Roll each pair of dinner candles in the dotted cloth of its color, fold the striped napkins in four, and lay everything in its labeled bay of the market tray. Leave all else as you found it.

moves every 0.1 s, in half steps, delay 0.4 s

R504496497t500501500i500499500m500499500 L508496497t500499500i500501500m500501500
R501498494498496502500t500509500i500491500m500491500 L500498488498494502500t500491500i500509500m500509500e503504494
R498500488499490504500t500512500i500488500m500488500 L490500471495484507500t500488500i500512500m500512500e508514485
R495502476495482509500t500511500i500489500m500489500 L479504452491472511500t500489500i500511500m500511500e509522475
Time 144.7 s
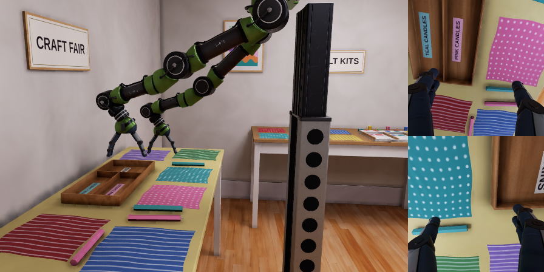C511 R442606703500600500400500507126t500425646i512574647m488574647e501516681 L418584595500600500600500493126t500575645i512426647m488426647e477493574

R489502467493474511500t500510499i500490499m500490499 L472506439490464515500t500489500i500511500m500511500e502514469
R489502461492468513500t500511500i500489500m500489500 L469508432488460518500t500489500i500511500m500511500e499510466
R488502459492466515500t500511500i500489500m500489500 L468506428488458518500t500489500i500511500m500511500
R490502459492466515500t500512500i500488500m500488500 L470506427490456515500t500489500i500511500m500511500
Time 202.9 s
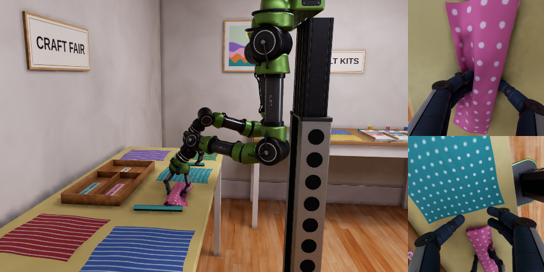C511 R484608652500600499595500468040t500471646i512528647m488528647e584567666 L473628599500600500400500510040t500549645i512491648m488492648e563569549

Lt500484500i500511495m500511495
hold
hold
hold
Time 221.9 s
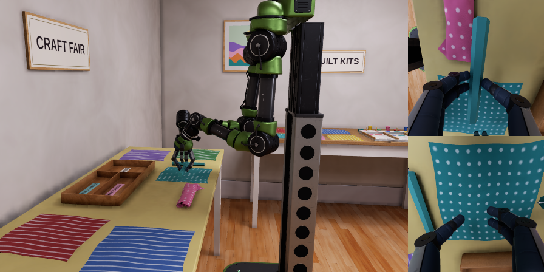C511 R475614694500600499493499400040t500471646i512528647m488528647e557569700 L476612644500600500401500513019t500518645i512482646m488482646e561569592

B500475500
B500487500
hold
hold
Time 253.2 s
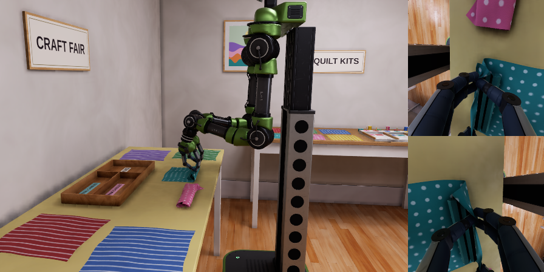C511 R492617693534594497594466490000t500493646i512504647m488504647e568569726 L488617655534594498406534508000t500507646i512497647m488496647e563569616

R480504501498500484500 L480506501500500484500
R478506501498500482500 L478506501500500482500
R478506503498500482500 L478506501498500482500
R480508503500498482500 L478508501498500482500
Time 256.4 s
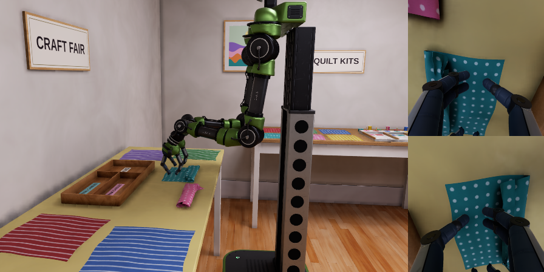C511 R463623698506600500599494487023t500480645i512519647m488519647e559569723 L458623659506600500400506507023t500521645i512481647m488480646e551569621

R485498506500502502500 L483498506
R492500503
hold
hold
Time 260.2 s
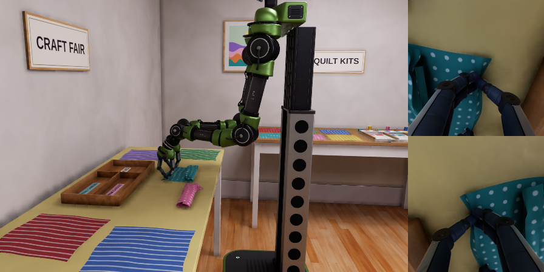C511 R456629701502600500599498485000t500493646i512502647m488502647e555568722 L452629662502600500400502507000t500506646i512499647m488496647e547568624

R504496499500500500500 L504496497500500500500
R506488499500500502500 L506488497500500502500
R506476499 L506474499501500504500
R508464499501500506500 L508464499501500506500
R512458500501500508500 L514458498501500508500i500512494
R518458500502500512500 L520460497499500510500
R522460499500500514500 L522460497500500514500
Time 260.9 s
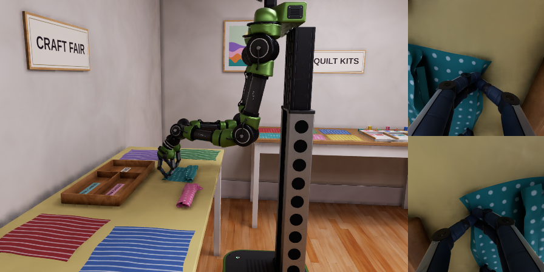C511 R457628701502600500599498485000t500493646i512502647m488502647e556568722 L453628661502600500400502507000t500506646i512500646m488496647e547568623

R522462497500498516500 L524462497500500514500
R522466497500498514500 L522464497502500514500
R520470499502500512500 L520468499502500514500
R516478500501500510500 L516476498
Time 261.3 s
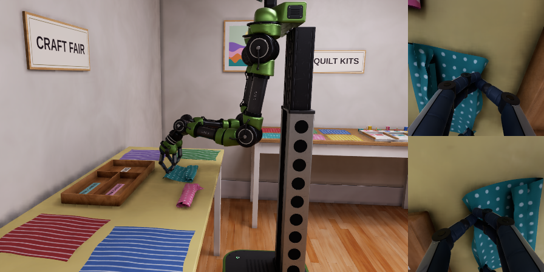C511 R459621701497600501599503485000t500493646i512502647m488502647e559569723 L455621661497600500400497507000t500506646i512500646m488496647e551569622

R512486498 L512486498499500508500
R506494499501500504500
R502496500 L504498499500500502500
hold
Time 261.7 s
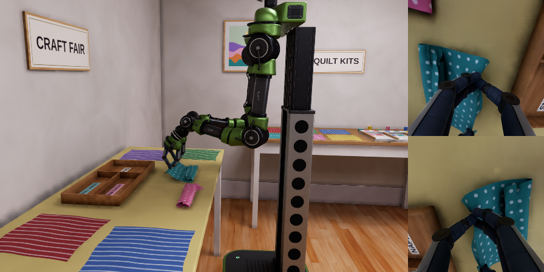C511 R462615700488599501598512485000t500493646i512502647m488502647e566569725 L458615661488599501401488507000t500506646i512500646m488496647e557569619

hold
hold
hold
hold
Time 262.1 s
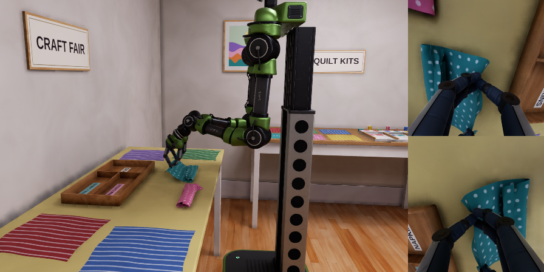C511 R463614700486599501598514485000t500493646i512502647m488502647e569569726 L459614661486599501401486507000t500506646i512500646m488496647e560569618

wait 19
R508496499501500504500 L508494499501500504500
R514492500501500506500 L516488498499500508500
R524486499502498512500 L528482498500500512500
R532480498500498514500 L536478497500500516500
R536478495500498518500 L540476497503500520500
R536478497500500518500 L542476494501502520500
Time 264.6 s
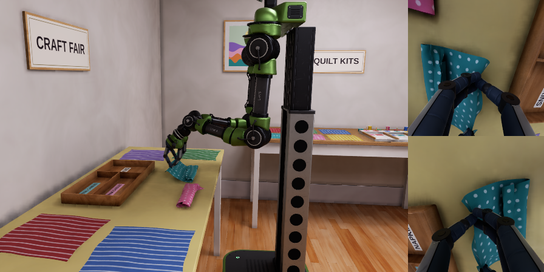C511 R463614700486599501598514485000t500494646i512502647m488502647e569569726 L459614661486599501401486507000t500506646i512500646m488496647e560569618

R538482497502500518500 L544482494501502520500
R540486497502498518500 L546488496500500518500
R544490496502498516500 L546492496502500516500
R546492496502498516500 L546492496502500516500
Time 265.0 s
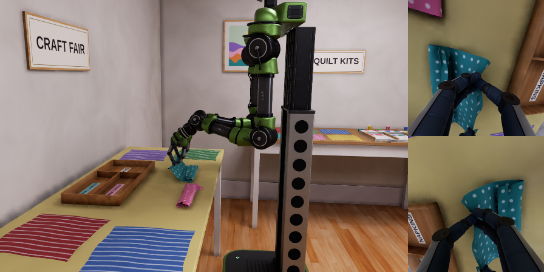C511 R468611700477597501596523487000t500494646i512502647m488502647e578569730 L465610660475597502403475507000t500506646i512500646m488496647e570569612

R548494495502498516500m500486493 L548496495500500514500
R548496495500498516500 L548500495500500514500
R548502497500498514500 L548506495500500512500
R546508498502500512500 L546510494501502510500
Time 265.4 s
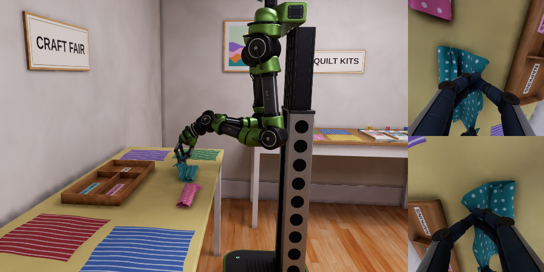C511 R473608699468595502594532487000t500494646i512502647m488502647e585568734 L471608660466594502406466507000t500506646i512500646m488496647e576568606

R546514496501500510500 L544514494501502510500
R546516496501500510500 L544516494501500508500
R544520496501498506500 L542520496501500506500
R540522497501498504500 L538524497
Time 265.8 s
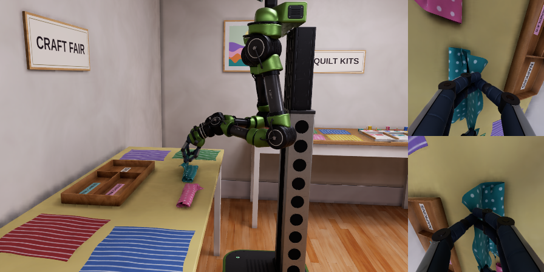C511 R481608698459591502591541489000t500494646i512502647m488502647e593565741 L479607659458591503409458507000t500506646i512500646m488496647e582566598

R536526497 L536528495
R534530497 L532530498
R532534498 L530534498
R528536498502498498500 L526538496499500496500
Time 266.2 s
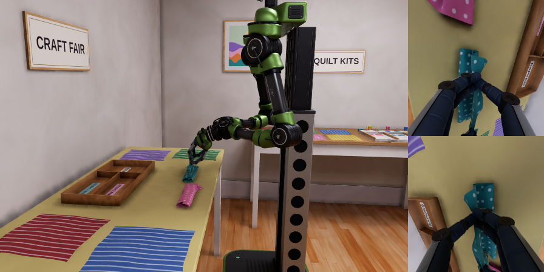C511 R489610697454589503588546489000t500494646i512502647m488502647e596563749 L486610658454589503412454507000t500506646i512500646m488496647e585563591

R522538497501498494500 L520540497499500494500
R516540500501500492500 L516540498499500494500
R510540499499500492500 L510538499499500492500
R506536499499500492500 L506534499499500492500
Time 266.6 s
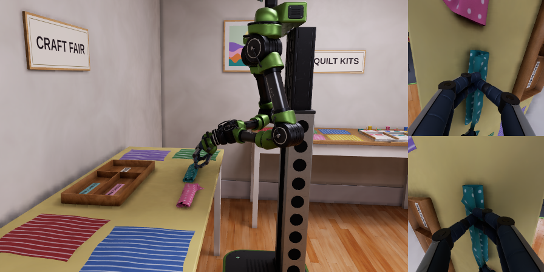C511 R495615697453588503588547490000t500494646i512502647m488501647e597561754 L492615658453588504412453507000t500505645i512500646m488496647e585562586

R504526499499500494500 L502526500
R502518500 L502518500499500496500
R502510500500500498500
hold
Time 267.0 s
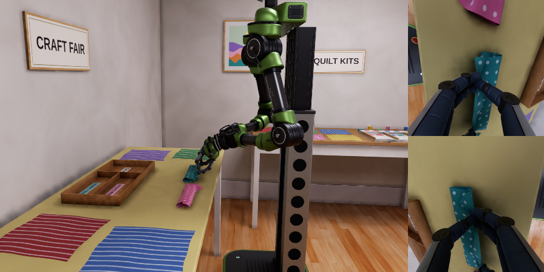C511 R498622697456590503589544491000t500494646i512502647m488501647e596561754 L495622657456590503410456507000t500505645i512500646m488496647e584562585

R500500502
hold
hold
hold
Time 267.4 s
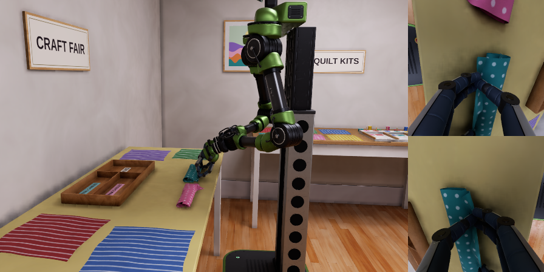C511 R499626696459591503591541490000t500494646i512502647m488501647e596562753 L495626657459591503409459507000t500505645i512500646m488496647e584562587

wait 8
R504498499 L504500499m500515493
R506498499t500513493i500490495m500492495 L506498499t500489494i500507496m500510495
R508498499t500500497i500503498m500504498 L508496499t500501498i500494499m500498498
R508496499t500490499i500514499m500515499 L508496499t500512500i500484500m500488499
R510494499t500487500i500516499m500516500 L510496499t500514501i500484501m500486500
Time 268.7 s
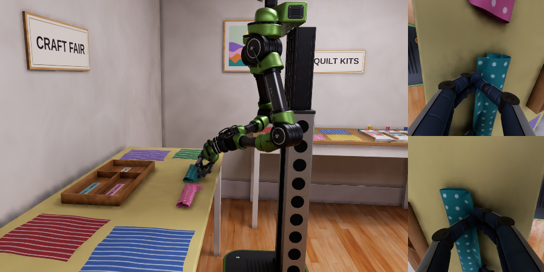C511 R498626697459591503591541490000t500494646i512502647m488501647e596562753 L496626657459591503409459508000t500505645i512500646m488496647e584562587

R510494499i500513501 L510494499t500513501i500486501m500487500
R512490498 L512490500t500506501i500493501m500493501
R512488500 L510486501t500502500i500497500m500498500
R508490499 L508490501
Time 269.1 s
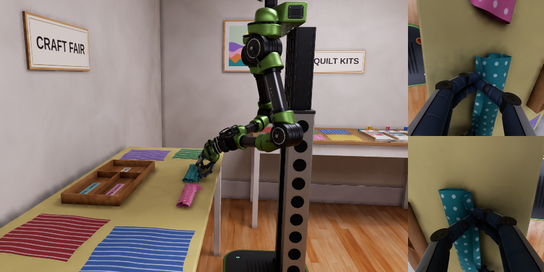C511 R500626697459591503591541490000t500492644i512505646m488505645e596561754 L497626657459591503409459508000t500507644i512495645m488494646e584562586

R504494499 L504494499
hold
hold
hold
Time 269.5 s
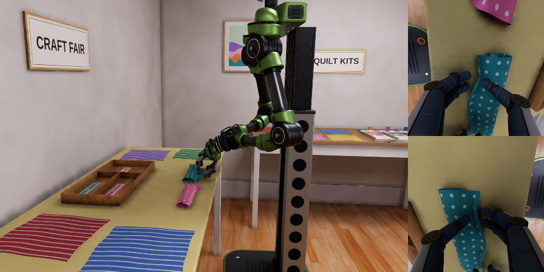C511 R502624696459591503591541490020t500481645i512518647m488518646e596561756 L499624657459591503409459508020t500519646i512482647m488482647e583561584

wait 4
R497486506499500494500t500499500i500502500m500501500 L498494502499500496500t500508500i500491500m500492500
R492472515498502488500 L496486503499500492500t500517500i500483500m500483500
R485454526497504478500 L493474505500500488500t500524500i500476500m500476500
R478444533496506472500 L493470507500500484500t500519500i500481500m500480500
R466446543496508472500 L489468510500500482500i500488500
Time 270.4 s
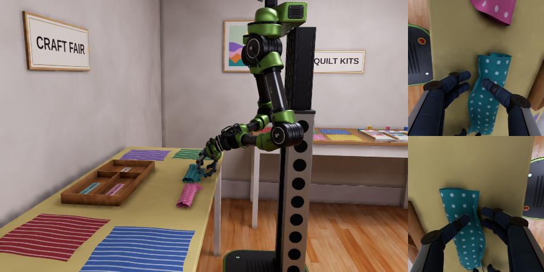C511 R502624696459591503591541490020t500481645i512518647m488518646e596561756 L499624657459591503409459507020t500519646i512482647m488482647e583561584

R454458551496508474500 L487470512497500480500
R445470556499508478500 L483474521497500480500
R441476557499508478500 L478480531499502480500
R441478557499508478500 L473488538499502480500
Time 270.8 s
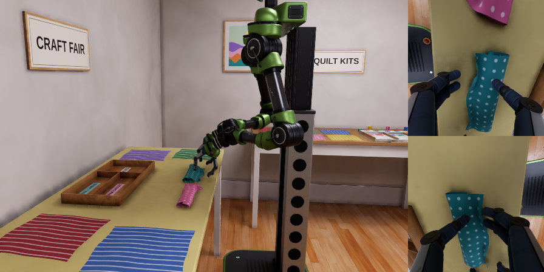C511 R499616701472596502595528487022t500480645i512520647m488519646e600562748 L498620658466594502406466508066t500542646i512460647m488459647e584562588

R441480557497508480500 L471494540500502482500
R447482554498508482500 L471496542498500482500
R452484549498506484500 L472496544498500484500
R465488537500506486500 L472496544500500484500
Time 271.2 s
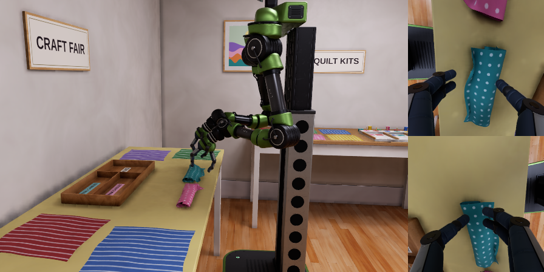C511 R492611709484599501597516483022t500480645i512520647m488519646e597565738 L495616661476597502403476508071t500545646i512457647m488456647e582564593

R477492523 L472498544500500484500
R489496512501502496500 L475498540500500484500
L478498533498500486500
L485498524499500490500
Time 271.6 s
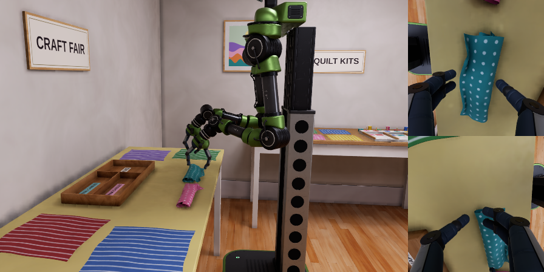C511 R482608719496600500597504478022t500480645i512520647m488519646e585568729 L490615668487599501401487509072t500545646i512457647m488456647e574568604

R502498500500500500500 L490498517499500494500
L495498509
R502498498
hold
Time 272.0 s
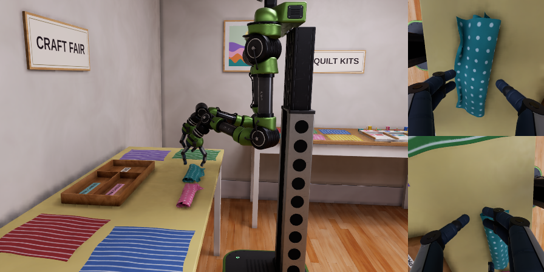C511 R479608722500600500597500476022t500480645i512520647m488519646e580569728 L486615675497600500400497509072t500545646i512457647m488456647e566569613

hold
hold
L502510500
L500522500
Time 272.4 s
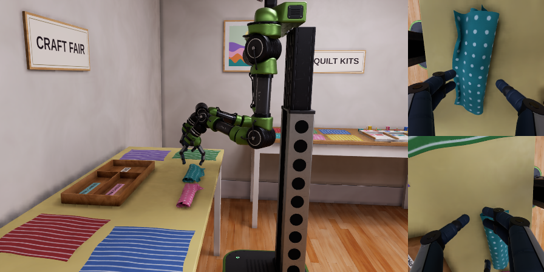C511 R479607722500600500597500476022t500480645i512520647m488519646e580569728 L484615678500600500400500509072t500545646i512457647m488456647e563569616

L500538498
L498546498
L498550498
L498546498
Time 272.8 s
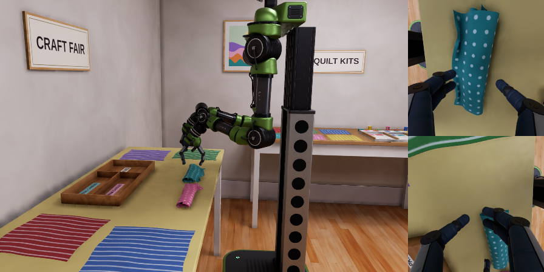C511 R479607722500600500597500476022t500480645i512520647m488519646e580569728 L484617678500600500400500509072t500545646i512457647m488456647e563569616

L500536500
L500524500
hold
hold
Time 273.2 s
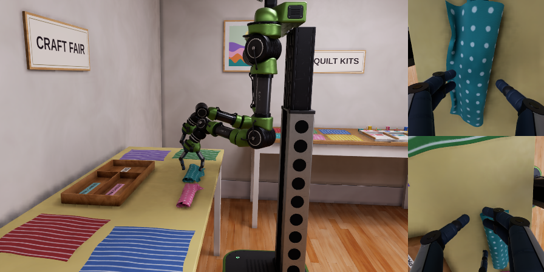C511 R479607722500600500597500476022t500480645i512520647m488519646e580569728 L484624678500600500400500509072t500545646i512457647m488456647e563569616

hold
Lt500496500i500504500m500504500
Li500505500m500505500
Lt500495500
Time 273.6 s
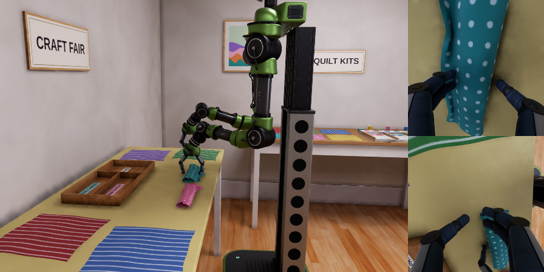C511 R479607722500600500597500476022t500480645i512520647m488519646e580569728 L483628678500600500400500509072t500545646i512457647m488456647e563569616

Lt500495500i500505500m500505500
Lt500495500i500505500m500505500
Lt500495500i500505500m500505500
Lt500495500i500505500m500505500
Lt500495500i500505500m500505500
Lt500495500i500505500m500505500
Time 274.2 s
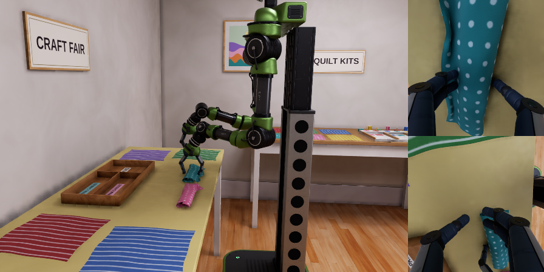C511 R479607722500600500597500476022t500480645i512520647m488519646e580569728 L483628678500600500400500509060t500539646i512462647m488462647e563569616

Lt500494500i500505500m500505500
Lt500494500i500506500m500505500
Lt500494500i500506500m500505500
Lt500497500m500506500
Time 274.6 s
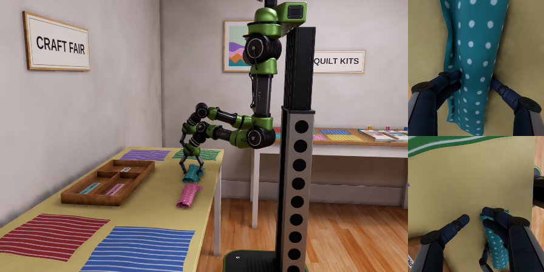C511 R479607722500600500597500476022t500480645i512520647m488519646e580569728 L483628678500600500400500509049t500534646i512468647m488467647e563569616

Lt500498499i500507499
Lt500498499i500507499m500507499
Li500507499m500507499
Lt500498499i500507499m500507499
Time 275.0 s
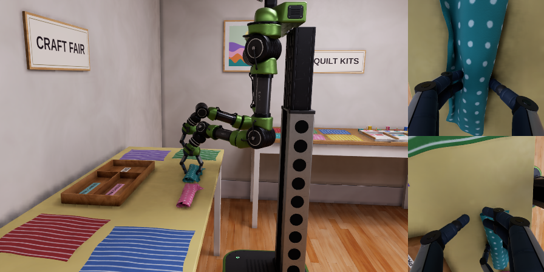C511 R479607722500600500597500476022t500480645i512520647m488519646e580569728 L483628678500600500400500509044t500531646i512470647m488470647e563569616

Lt500498499i500507499
Lt500498499m500507499
Lt500499499i500507499
Lm500507499
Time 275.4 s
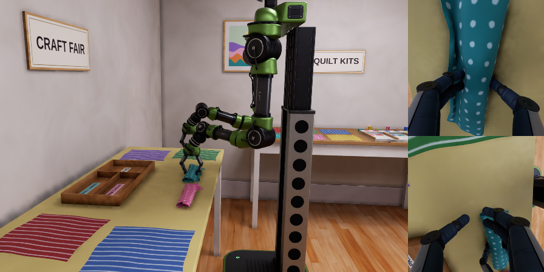C511 R479607722500600500597500476022t500480645i512520647m488519646e580569728 L483628678500600500400500509044t500534646i512472647m488472647e563569616

Lt500499500i500507500
Lt500499500m500506500
Lt500499500i500507500m500506500
Lt500500499i500508499m500506500
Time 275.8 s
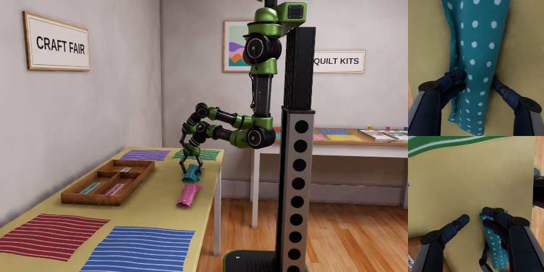C511 R479607722500600500597500476022t500480645i512520647m488519646e580569728 L483628678500600500400500509044t500536646i512475647m488475647e563569616

Li500508499m500507500
Li500508499m500507499
Lt500499500i500508499m500507499
Lt500500501i500508499m500508499
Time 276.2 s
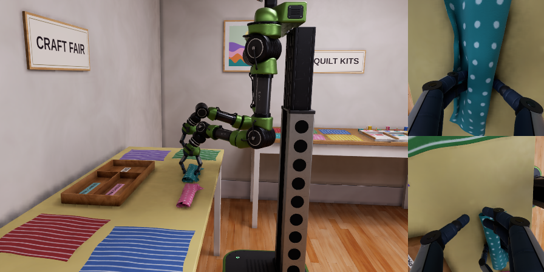C511 R479607722500600500597500476022t500480645i512520647m488519646e580569728 L483628678500600500400500509041t500538646i512480648m488480647e563569616

Li500509498
Lt500499500i500509498m500508499
Lt500500499i500509499m500508499
Lt500501500i500503499m500508499
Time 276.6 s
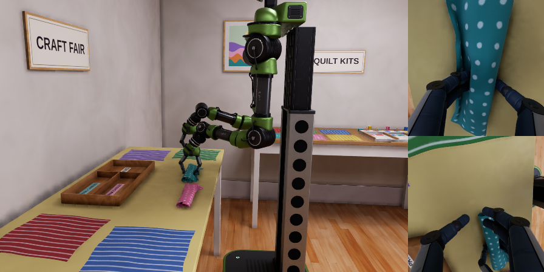C511 R479607722500600500597500476022t500480645i512520647m488519646e580569728 L483628678500600500400500509041t500542645i512484648m488484648e563569616

Lm500508499
Lt500499500m500509498
Lt500499500m500509498
Lt500496500i500505498m500507497
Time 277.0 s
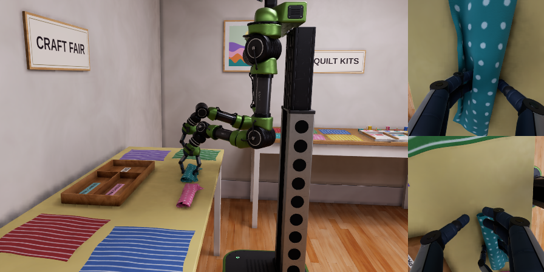C511 R479607722500600500597500476022t500480645i512520647m488519646e580569728 L483628678500600500400500509041t500546646i512489648m488488648e563569616

Lt500490500i500508497m500509495
Lt500486499i500510496m500511494
hold
hold
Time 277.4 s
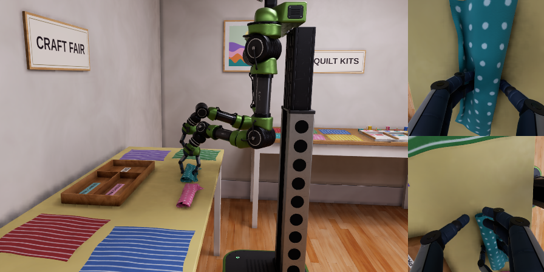C511 R479607722500600500597500476022t500480645i512520647m488519646e580569728 L483628678500600500400500509041t500549645i512490647m488492649e563569616

L500492500500502502500
L498482500501502504500
L496470499501502508500
L494462499502502512500
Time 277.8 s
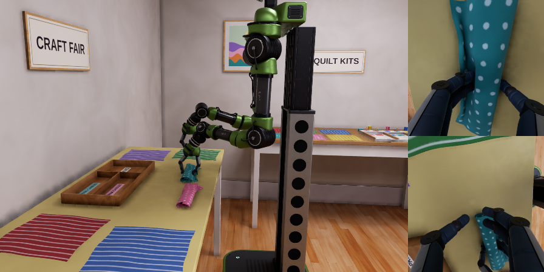C511 R479607722500600500597500476022t500480645i512520647m488519646e580569728 L483628678500600500400500509040t500549645i512492647m488492648e563569616

L488460500501500524500
L484464500503500534500
L480468501504500542500
L478470501504500544500
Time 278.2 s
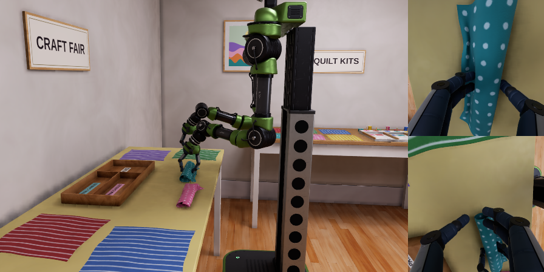C511 R479607722500600500597500476022t500480645i512520647m488519646e580569728 L482624678496600500401496510040t500549645i512492647m488492648e564569615

L476472501502500544500
L476476501502500544500
L474484502502500544500
L472492502504500546500
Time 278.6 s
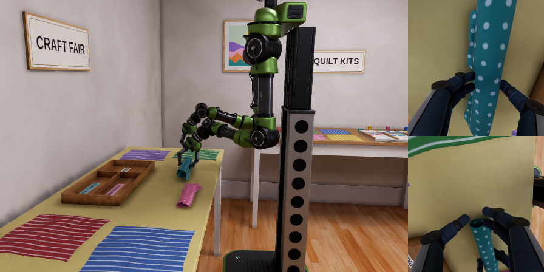C511 R479607722500600500597500476022t500480645i512520647m488519646e580569728 L479619678477597502403477510040t500549645i512492647m488492648e566569612

L470498502504500546500
L470500502502500546500m500512495
L468500502502500544500
L468502502502502544500
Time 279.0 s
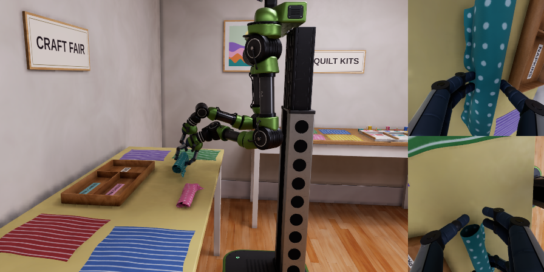C511 R479607722500600500597500476022t500480645i512520647m488519646e580569728 L473615678450586503414450509040t500549645i512492647m488492648e569569607

L470508502504502542500
L474518504503502538500
L492524501502500526500
L510528501502500514500
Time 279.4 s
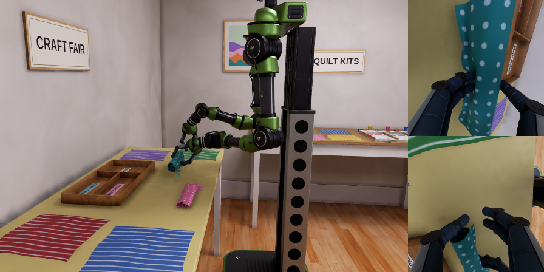C511 R479607722500600500597500476022t500480645i512520647m488519646e580569728 L467615678431572504428431508040t500549645i512492647m488492648e569569607

L528528498
L536526497500500498500
L540522497499500494500i500510496
L542518496498500488500
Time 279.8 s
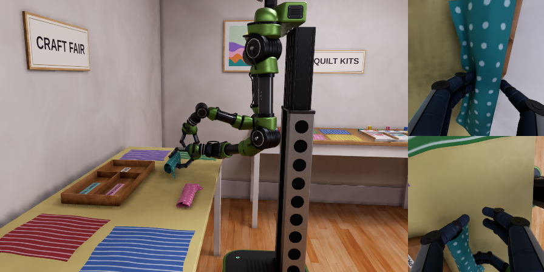C511 R479607722500600500597500476022t500480645i512520647m488519646e580569728 L463618679418557505443418507040t500548645i512492647m488492648e567569610

L538514497499500478500
L534510497498500468500
L530506498497500462500
L526504498496500458500
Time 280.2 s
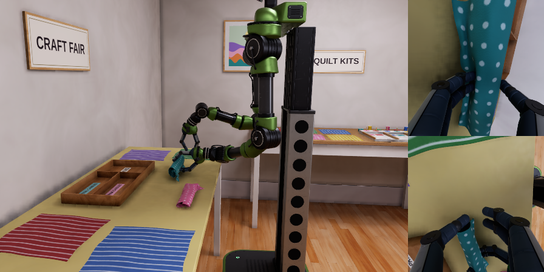C511 R479607722500600500597500476022t500480645i512520647m488519646e580569728 L470624678419559505441419507040t500548645i512491647m488492648e568569608

L520502499498500458500
L516502498498500456500
L512500498498500456500
L508500501498500456500
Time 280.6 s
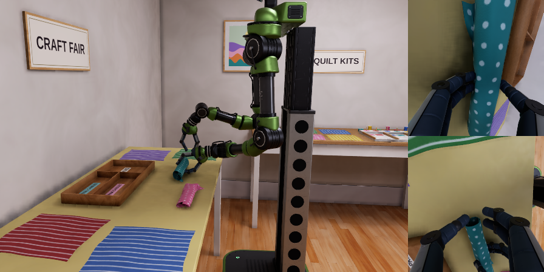C511 R479607722500600500597500476022t500480645i512520647m488519646e580569728 L475626678431572504428431508040t500548645i512491647m488492648e569569605

L506500501498500456500
L506500501498500456500
L506500499496502456500
L504500501496502458500
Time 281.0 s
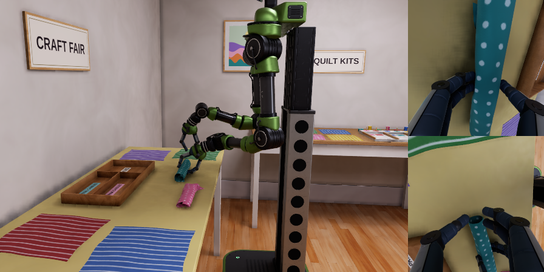C511 R479607722500600500597500476022t500480645i512520647m488519646e580569728 L478627678456590503411455509040t500548645i512491647m488492648e569569607

L504500499497502460500
L502498502499500464500
L502498500498500474500
L502500500500500482500
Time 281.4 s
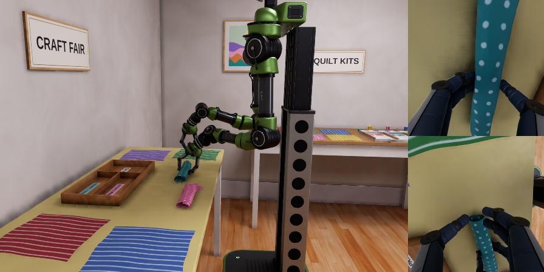C511 R479607722500600500597500476022t500480645i512520647m488519646e580569728 L479627678477597501403477510040t500549645i512491647m488492648e567569611

hold
hold
hold
hold
